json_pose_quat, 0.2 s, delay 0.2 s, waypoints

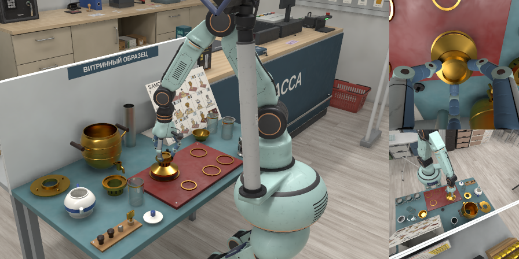R 324 162 92, 0 1 -100, 59 80 1, 47, tips 0 -31 146, 28 17 146, -26 15 146. Base. Camera -616 1153 879, 56 -70 -44, -77 -64 3
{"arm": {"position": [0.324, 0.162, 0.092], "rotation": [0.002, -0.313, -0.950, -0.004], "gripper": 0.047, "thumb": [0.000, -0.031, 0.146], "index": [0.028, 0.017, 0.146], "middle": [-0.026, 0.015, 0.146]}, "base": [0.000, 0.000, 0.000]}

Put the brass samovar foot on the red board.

{"arm": {"position": [0.324, 0.162, 0.074], "gripper": 0.032, "thumb": [0.000, -0.008, 0.136], "index": [-0.001, -0.002, 0.130], "middle": [0.002, -0.001, 0.130]}}
